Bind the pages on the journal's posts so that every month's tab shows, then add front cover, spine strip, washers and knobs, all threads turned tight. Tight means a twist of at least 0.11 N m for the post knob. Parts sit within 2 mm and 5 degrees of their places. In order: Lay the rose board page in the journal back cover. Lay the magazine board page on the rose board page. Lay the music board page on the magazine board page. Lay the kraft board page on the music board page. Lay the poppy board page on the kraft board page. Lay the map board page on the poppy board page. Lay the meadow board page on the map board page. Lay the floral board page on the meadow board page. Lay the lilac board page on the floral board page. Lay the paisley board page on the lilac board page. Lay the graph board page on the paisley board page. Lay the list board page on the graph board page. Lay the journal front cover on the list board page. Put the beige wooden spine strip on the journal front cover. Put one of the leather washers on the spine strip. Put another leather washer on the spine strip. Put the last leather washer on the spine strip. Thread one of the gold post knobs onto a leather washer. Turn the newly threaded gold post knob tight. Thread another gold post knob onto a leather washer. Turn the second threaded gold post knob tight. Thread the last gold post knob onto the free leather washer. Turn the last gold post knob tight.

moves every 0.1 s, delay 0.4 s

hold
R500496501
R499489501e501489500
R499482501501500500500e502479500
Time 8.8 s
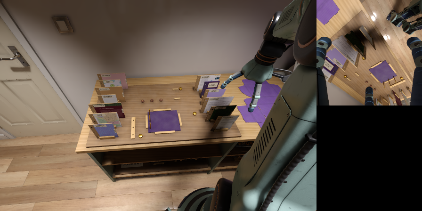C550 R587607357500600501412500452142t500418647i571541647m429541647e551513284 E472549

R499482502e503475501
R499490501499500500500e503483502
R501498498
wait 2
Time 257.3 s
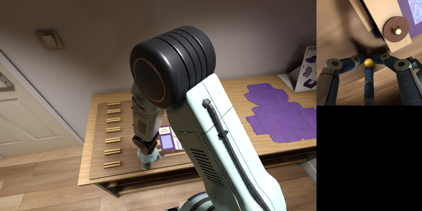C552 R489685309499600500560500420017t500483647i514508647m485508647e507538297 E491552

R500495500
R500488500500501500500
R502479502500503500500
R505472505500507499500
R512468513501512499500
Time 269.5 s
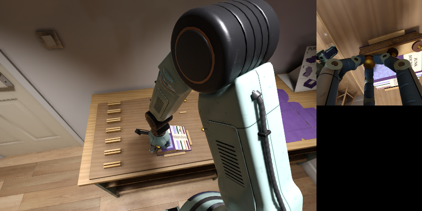C552 R501672322500600500569500572016t500484646i514508646m486508646e522529295 E491552

R500499500500556500500
R500499500501552499500
R500499500501533499500
R500499500500511500500
hold
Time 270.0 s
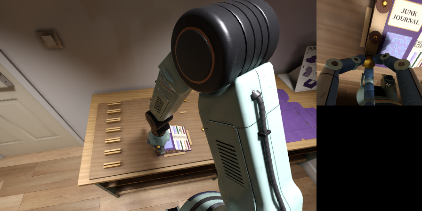C552 R501672322500600500597500476016t500484646i514508646m486507646e522529295 E491552

hold
hold
hold
hold
R500498500
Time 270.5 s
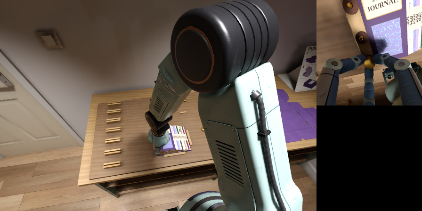C552 R501672322500600500580500440016t500484646i514508646m486507646e522529295 E491552

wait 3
R500499500500494500500t500505498i492496496m508496496
R500499500500485500500t500499500i499500500m501500500
R500498500500472500500t500498500i502501500m498501500
R500498500500459500500t500496500i504501500m497502500
R500499500500451500500
R500499500500446500500t500499500
R500499500500443500500i502501500m498502500
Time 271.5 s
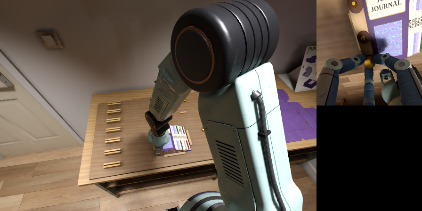C552 R501671322500600500586500449018t500483646i514509647m485508647e522529295 E491552

R500500500499443500500t500499500i501501500
R500500500499443500500
R500500500500444500500
R500500500500445500500
R500500500500444500500
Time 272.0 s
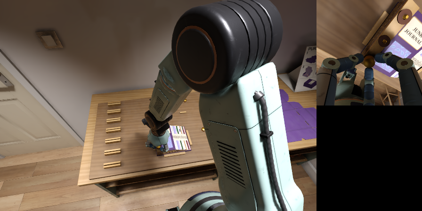C552 R501671322500600501593500536025t500480646i518510647m482510647e522528295 E491552

R500500500499444500500
R500500500499445500500
R500500500500444500500
R500500500500444500500
R500500500500444500500
